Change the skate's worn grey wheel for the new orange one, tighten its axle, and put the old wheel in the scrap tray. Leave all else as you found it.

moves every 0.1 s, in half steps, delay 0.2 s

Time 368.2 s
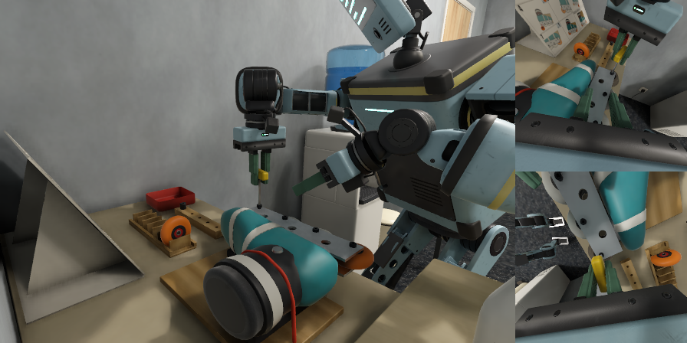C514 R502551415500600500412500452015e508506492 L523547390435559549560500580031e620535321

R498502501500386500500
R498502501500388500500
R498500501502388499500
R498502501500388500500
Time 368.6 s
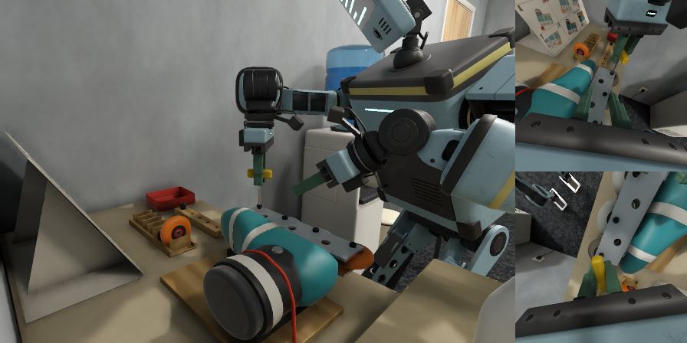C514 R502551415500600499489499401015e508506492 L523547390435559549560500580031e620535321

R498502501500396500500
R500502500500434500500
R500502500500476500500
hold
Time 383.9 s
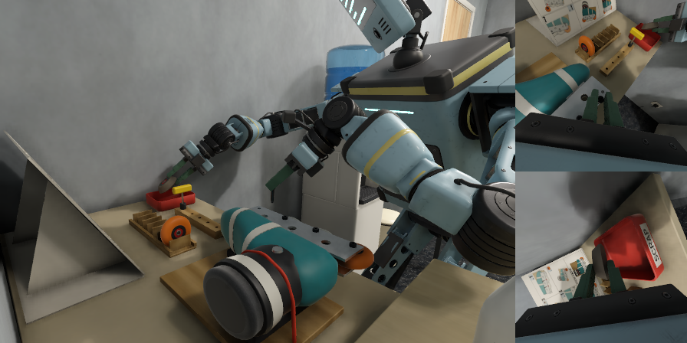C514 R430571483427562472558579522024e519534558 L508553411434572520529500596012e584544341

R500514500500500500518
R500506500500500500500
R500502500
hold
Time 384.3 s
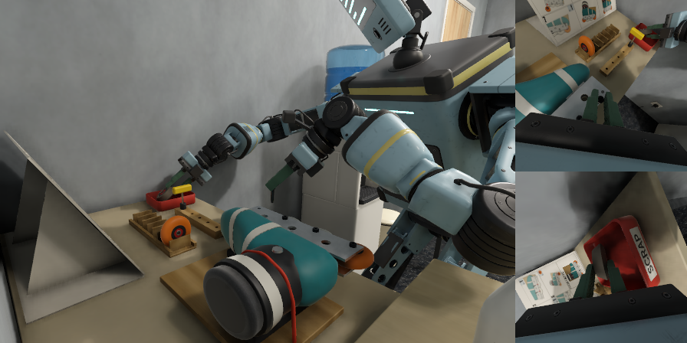C514 R429578483427562472558579522026e519536556 L508553411434572520529500596012e584544341

hold
hold
R505494501
R514488504
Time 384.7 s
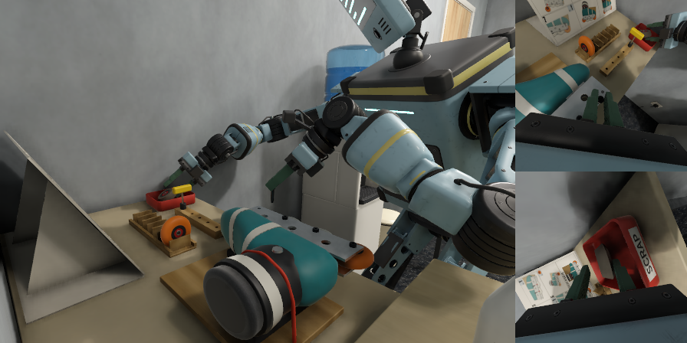C514 R429578483426562472558579522042e519536556 L508553411434572520529500596012e584544341

R522476510
R528462512
R527444510501498502500
R524432505504494502500
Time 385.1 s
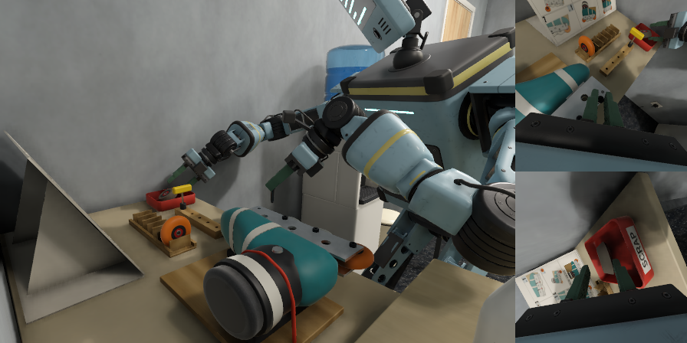C514 R432574484426562472558579522042e520535559 L508553411434572520529500596012e584544341

R519432489513484506500e498466513
R518444471522474510500e490468499
R519458450532460516500e483474487
R523470436541450518500
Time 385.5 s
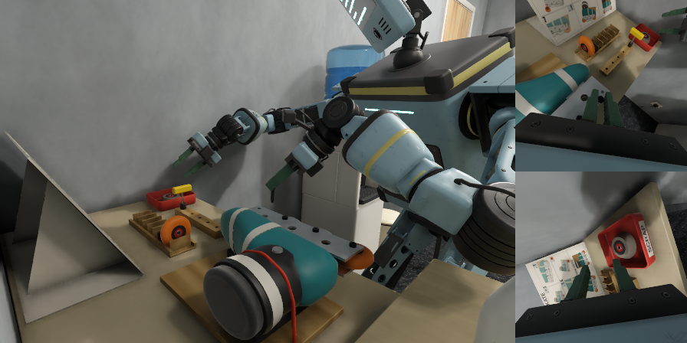C514 R437562484426561471554579529042e521529564 L508553411434572520529500596012e584544341

R523474429543446522500
R522474430543446522500
R524478430543446522500
R526484429543448522500e476474463
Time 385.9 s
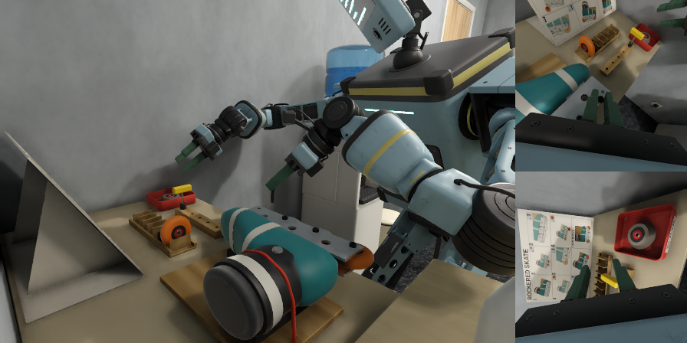C514 R442553469430560461522569569042e517525559 L508553411434572520529500596012e584544341

R528496424540452521500e475478457
R531510417536456518500e474486448
R535526413532458516500
R534532411530462515503
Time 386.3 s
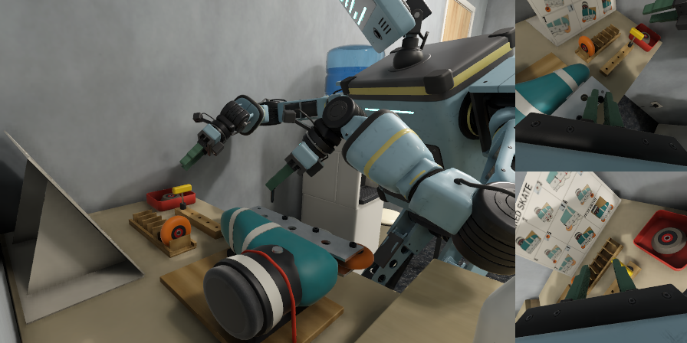C514 R448551453436562455482545588042e512520551 L508553411434572520529500596012e584544341

R536538410529464514500
R538538409529464514500e481498423
R536536414527466515500e484494424
R533532421524470514500e489496425
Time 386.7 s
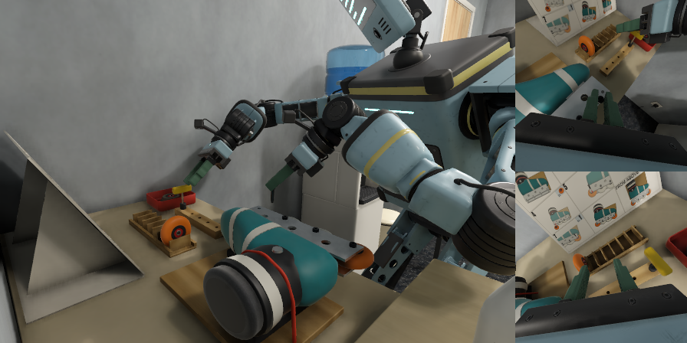C514 R456558434442566452453521586045e507520537 L508553411434572520529500596012e584544341

R525526439519476510500
R515516461513484506500
R509510483506492503500
hold
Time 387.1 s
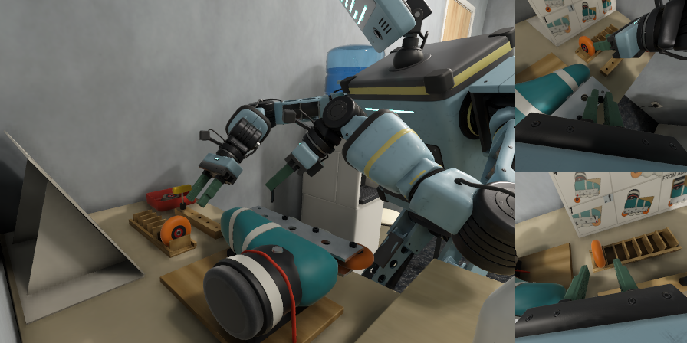C514 R462565418446569452435501576045e505519521 L508553411434572520529500596012e584543341

hold
hold
R479524484499498498500
R460548470499494498500
R463548473
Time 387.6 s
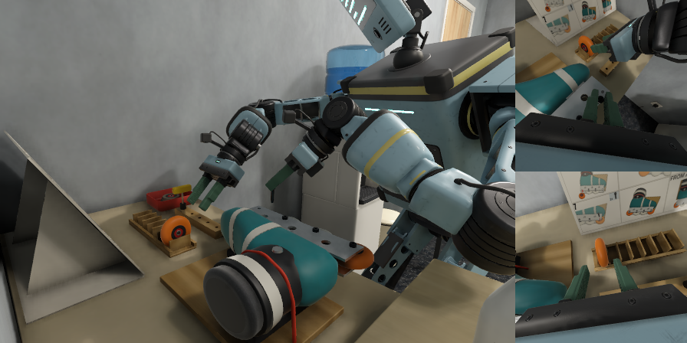C514 R463565417446569452433500575045e505519519 L508553411434572520529500596012e584544341

R476528482
R491512492
hold
hold
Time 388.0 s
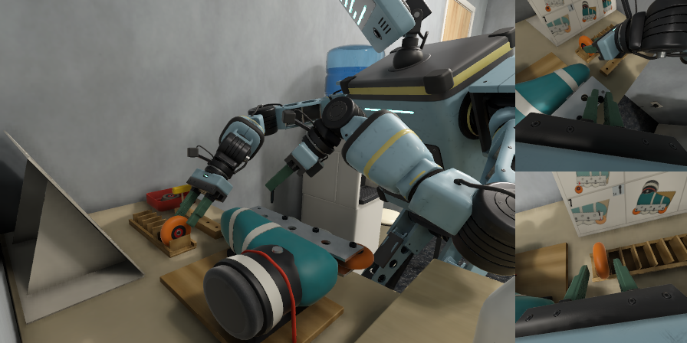C514 R456574412448570451431500573045e506524512 L508553411434572520529500596012e584544341

R500500500500500500460
R500500500500500500460
R500500500500500500462
hold
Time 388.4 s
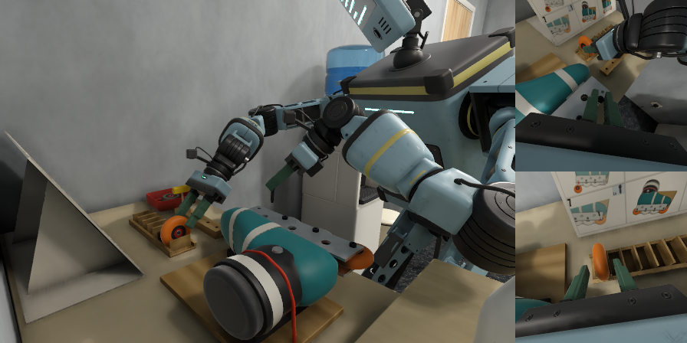C514 R456574411448570451431500573038e506524511 L508553411434572520529500596012e584544341

hold
hold
R500490500
R500478500
R499458498
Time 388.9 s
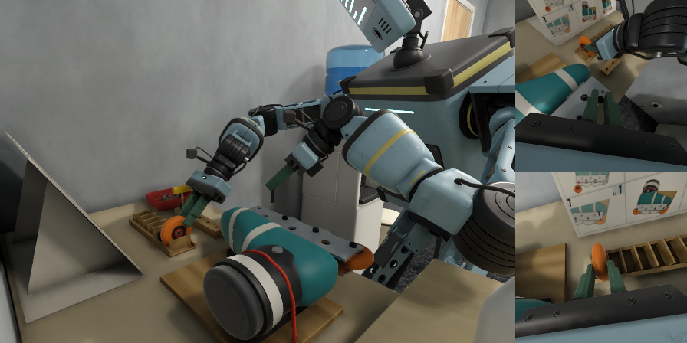C514 R456574411448570451431500573023e506524511 L508553411434572520529500596012e584544341

R501448502e494466506
R507446512496500493500
R517450525493498483500
R531460546486494471500
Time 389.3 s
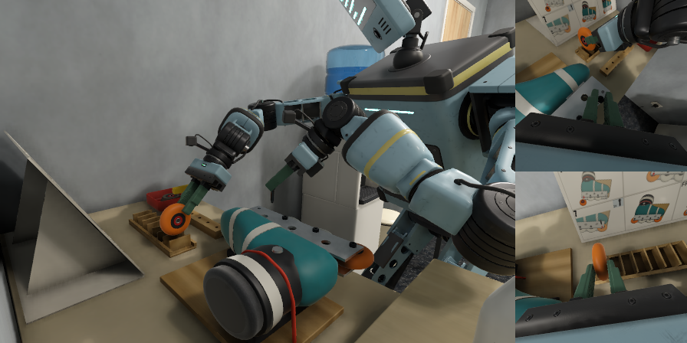C514 R456567411448570451431500573023e505520512 L508553411434572520529500596012e584544341

R546474564479492459500
R557484571476492451500
R564490567474490448500
R571496556473488446500
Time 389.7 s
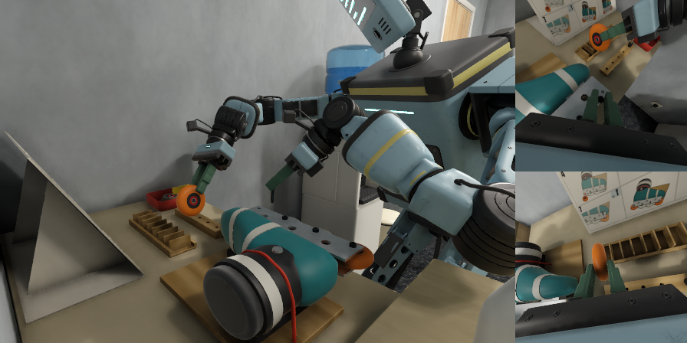C514 R464558423468573440432526568023e505516526 L508553411434572520529500596012e584544341

R575502547471490445500
R579508540471490445500
R573512534471490445500
R559518522468490449500
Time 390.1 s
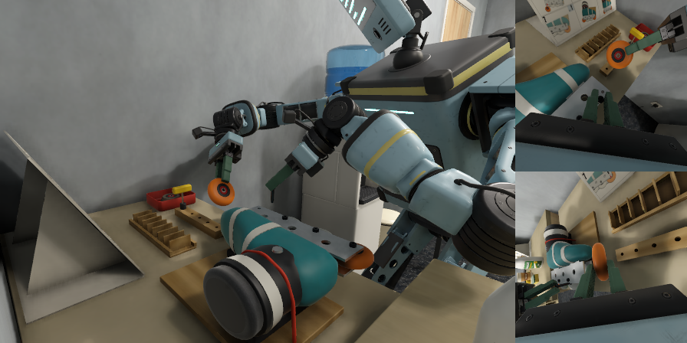C514 R477557433498568427443559557023e510523544 L508553411434572520529500596012e584544341

R543526507464490454500
R527534494462492458500
R515538487460496463500
R510538485461496465500
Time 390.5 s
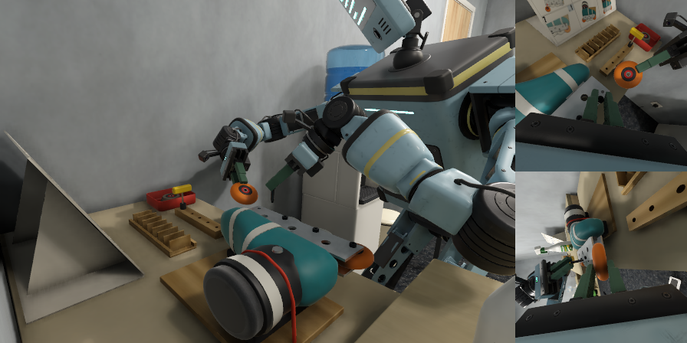C514 R490561439526545414467587536023e516536551 L508553411434572520529500596012e584544341

R508534486465496467500
R506526490474498476500
R505516493482498485500
R502506496492498493500
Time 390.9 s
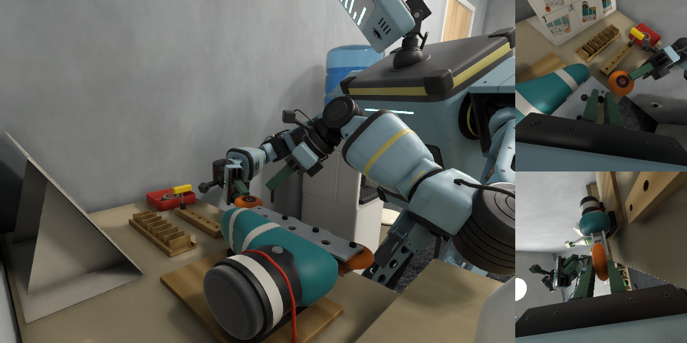C514 R493569436537507408495600506023e522553545 L508553411434572520529500596012e584544341

R502502499498500497500
hold
hold
R501500495
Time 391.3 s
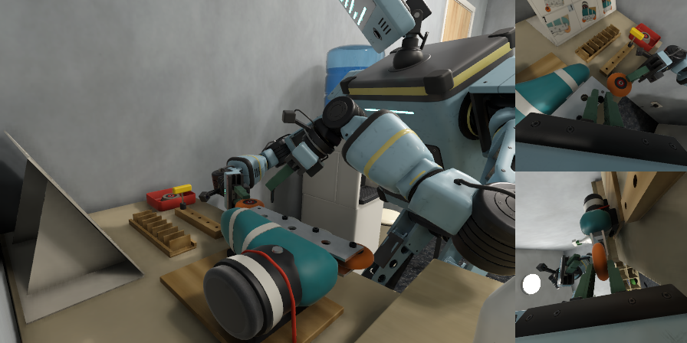C514 R493571435538500408500600500023e524558541 L508553411434572520529500596012e584544341

R505500488501500502500
R509498479
R512498472e493496488
R513498467
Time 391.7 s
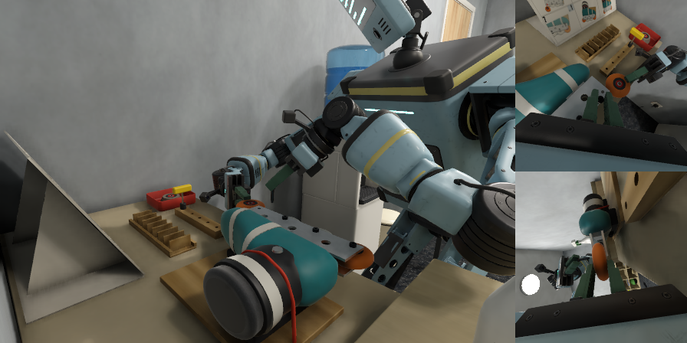C514 R494571433538501408499600501023e524558541 L508553411434572520529500596012e584544341

R514500464
R515500466
R513500470
R509498476
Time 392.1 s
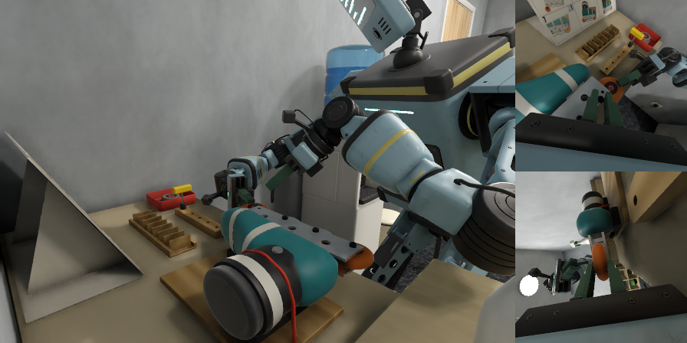C514 R497571426538501408499600501023e523558537 L508553411434572520529500596012e584544341

R506498483
R506498490
R503500494
hold
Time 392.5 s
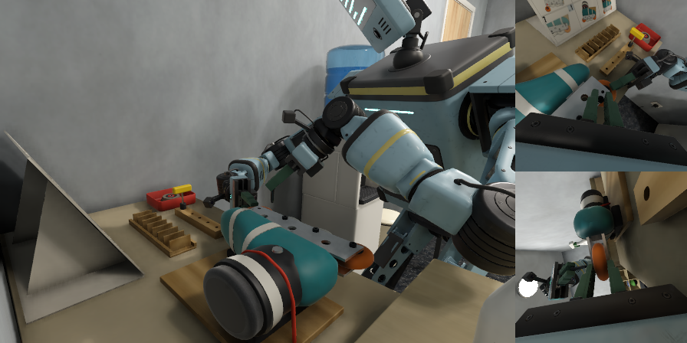C514 R499571421538501408499600501023e523559534 L508553411434572520529500596012e584544341

hold
hold
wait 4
R499498503501500502519
hold
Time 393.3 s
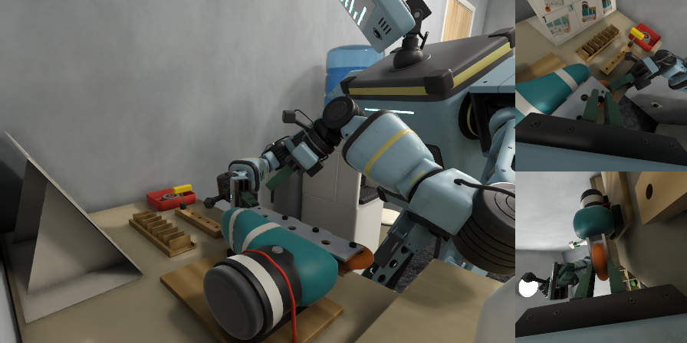C514 R499571421538501408499600501023e523559534 L508553411434572520529500596012e584544341

R500500500
hold
R499502505 L495502503
R493500516 L489504509
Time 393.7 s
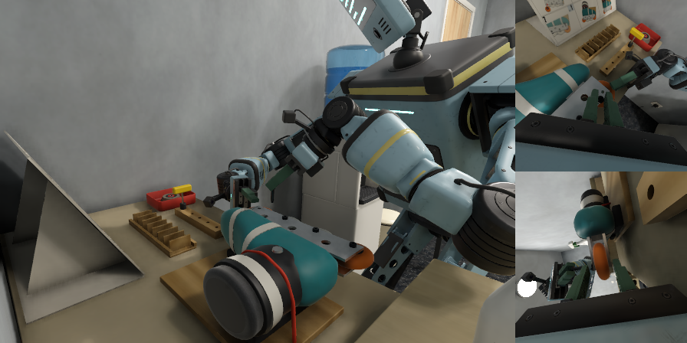C514 R499571421538502408498600501042e523558534 L508553411434572520529500596012e584544341

R487498530 L478506515
R480496546504500502500 L468508521
R479486551513502511500 L470512520
R480468546525502523500 L481516515
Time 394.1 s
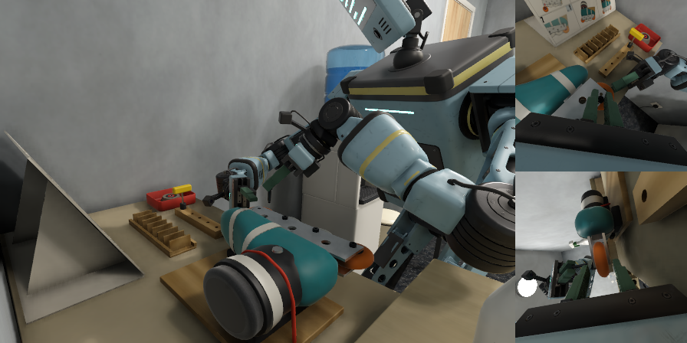C514 R498571424538502408498600501042e523558536 L506554413434572520529500596012e582544343

R483456538535504533500 L492518507
R483448531545504541500 L498520501
R472452528552502542500 L499522498
R454464529555498540500 L499526498
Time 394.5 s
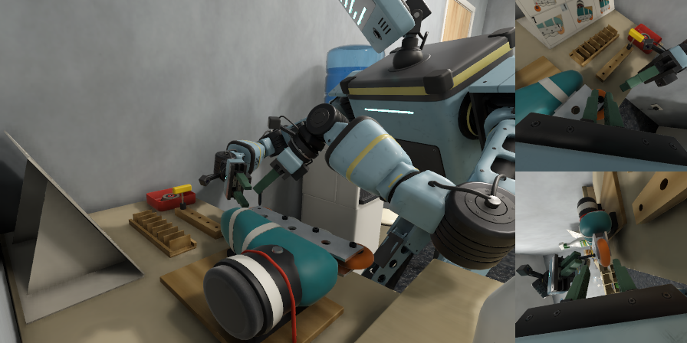C514 R493564434534523409483597518042e519546547 L501557416434572520529500596012e579546346

R433482532559494538500 L499526498
R409498534562492536500 L500526500
R397506534565490532500 L500524500
R394508536566488531500 L500516500
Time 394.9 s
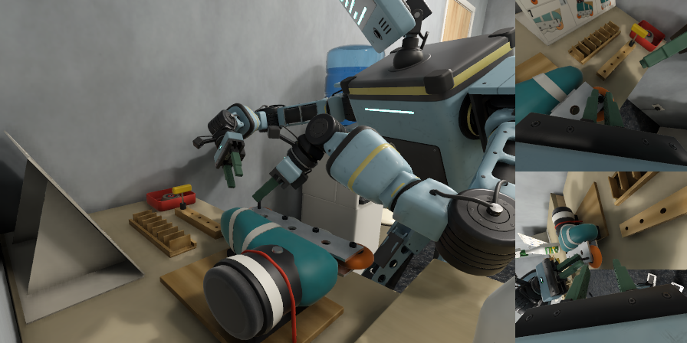C514 R483556441520566427455572553042e511523547 L501562416433572521529500596012e581548346

R396506537564488530500 L500508500
R402506538560490528500
R418510538552492518497
R439516535539494508497
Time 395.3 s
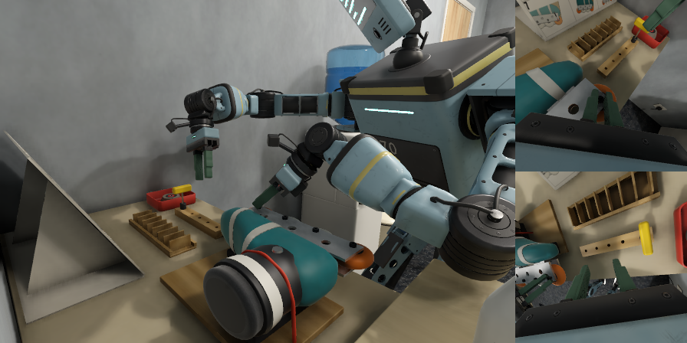C514 R461558449505594467438528573042e505510527 L501566416434572520529500596012e582550347

R461518529525496499500
R480514521516498495500
R492512509507498496500
hold
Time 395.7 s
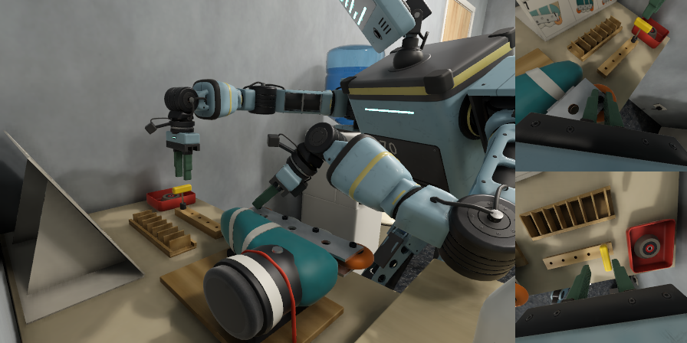C514 R446560456498600497434501575039e505506510 L501566416434572520529500596012e582550347

hold
R502500499
hold
R500520500 L500500500500500500518
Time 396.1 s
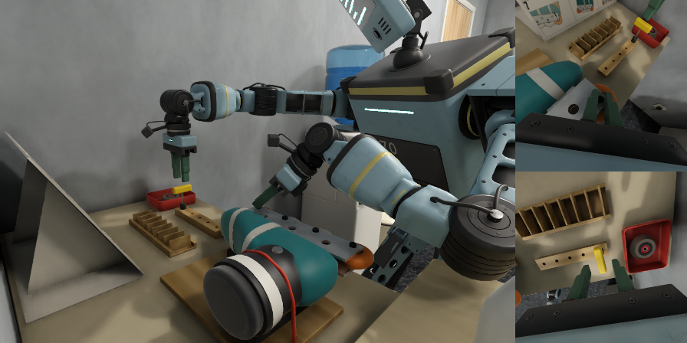C514 R445561458499600500433500574039e505507507 L501566416434572520529500596012e582550347

R499556498501502497500
R501570497
R501554497
R500528500499500503461 L502494499
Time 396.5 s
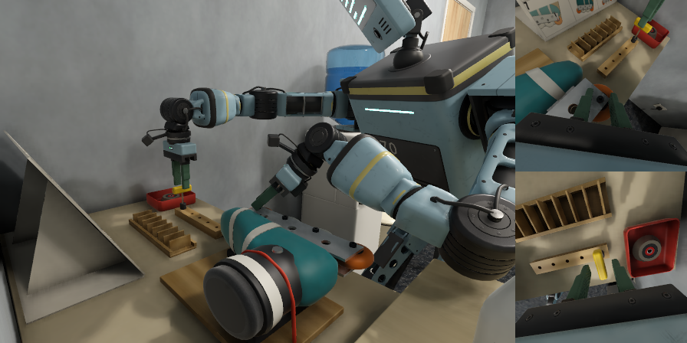C514 R445569457501600500434500575039e505509506 L501566416434572520529500596030e582550347

L506486499
R500502500500500500500 L511474496
L517460490500502500500e499476482
L525454476502506503500
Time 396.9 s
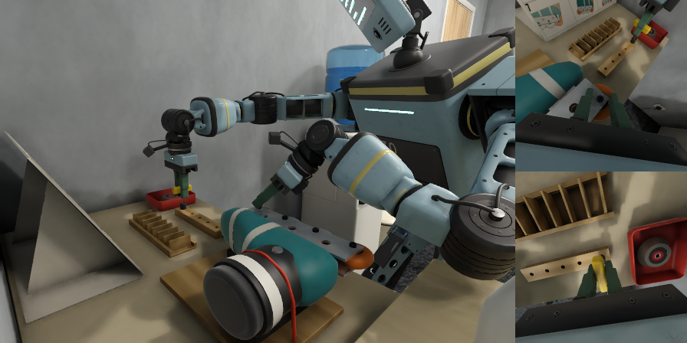C514 R445574457500600500434500575016e505513505 L502564416434572520529500596030e582550346

R500500500 L535456461503514505500
L542464445505522509500
L548470431507526512500
L552474426507530512500
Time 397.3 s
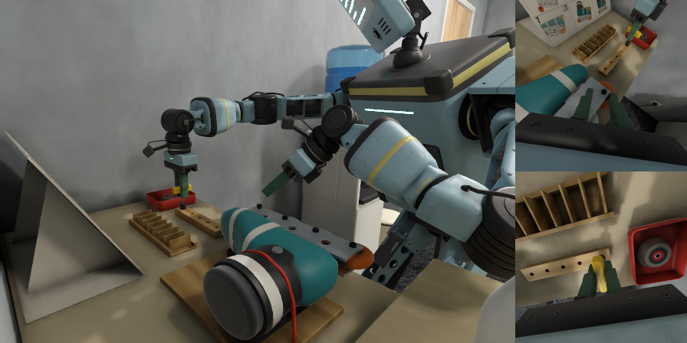C514 R445574457500600500434500575015e505513505 L508554410433570527536499593030e586545340

L550474427505530513500
L543478438507524512500e599460455
L531486457505516509500e571466471
L516490475503510505500
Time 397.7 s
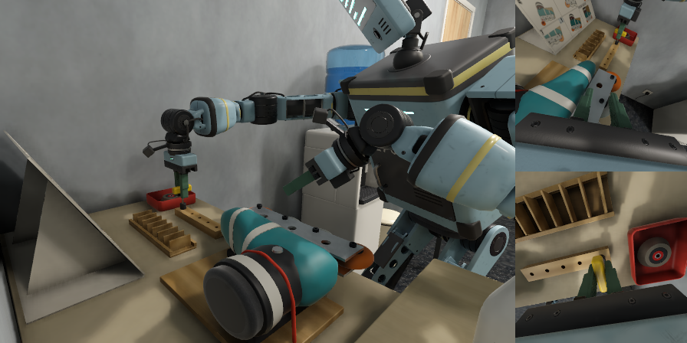C514 R445574457500600500434500575015e505513505 L520549394434562543555500583030e610539325

hold
hold
L500502500
hold
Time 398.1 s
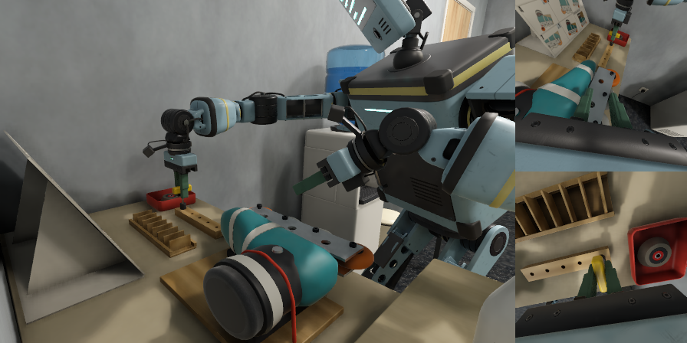C514 R445574457500600500434500575015e505513505 L523547390435558549560500580030e620534321

R500496500
R500486500
R500468500
R500452500
R502442499500498500500
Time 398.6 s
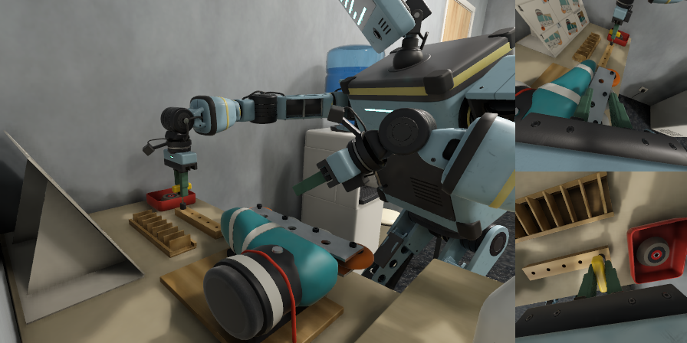C514 R445572457500600500434500575015e505513505 L523547389435559549560500580030e620534321

R502440496500492500500
R512442489500476500500
R527452480500450500500
R542462469499424498500
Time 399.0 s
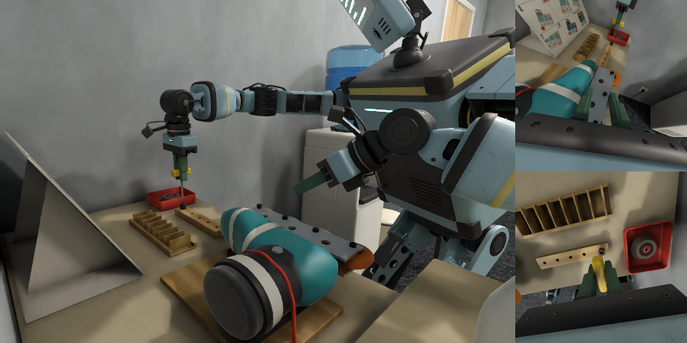C514 R446561457500600500432500573015e505507506 L523547390435559549560500580030e620534321

R551470461501406497500e503476505
R556474456499396498500
R557474455499394498500
R558476457499392498500
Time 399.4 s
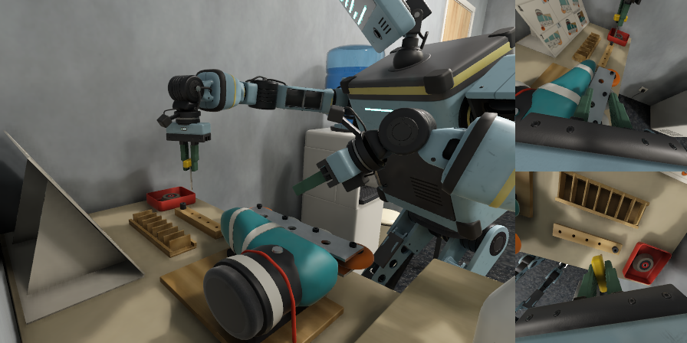C514 R455551450500600500402500519015e505502508 L523547390435559549560500580030e620534321

R558474457499392498500
R558476457499394498500
R557474455499394498500
R559478454500394500500
